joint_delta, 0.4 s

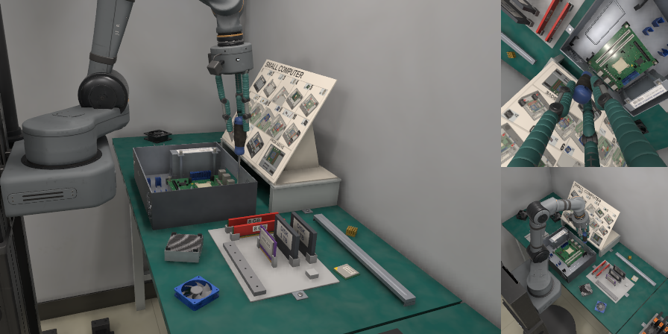R joints -51 60 4 111 -19 66 -111, 476 71 217, 13 -4 -99, -99 8 -14, 34. Torso joints 717. Base. Camera 102 -894 491, 37 86 -35, 93 -37 5

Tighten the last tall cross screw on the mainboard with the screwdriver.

R499503503507503488504466 B500500500
